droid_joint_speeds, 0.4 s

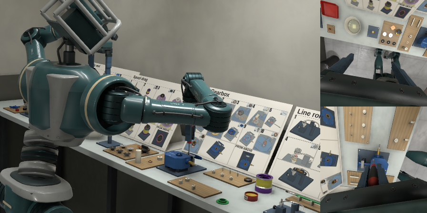R joints 84 38 -75 103 -93 102 -48, 452 -146 934, 1 0 -100, -93 -38 -1, 20. L joints 144 62 -106 113 -54 109 -126, 330 276 1131, 0 0 -100, 0 -100 0, 110. Torso joints 329. Base. Camera -811 -1435 1416, 64 74 -20, 76 -64 5

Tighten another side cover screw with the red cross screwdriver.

[-0.01, 0.00, 0.00, 0.00, -0.01, -0.01, 2.19, 1.00, -0.01, 0.01, 0.00, 0.01, -0.01, -0.01, 0.00, 0.00, 0.005, 0.000, 0.000, 0.000]
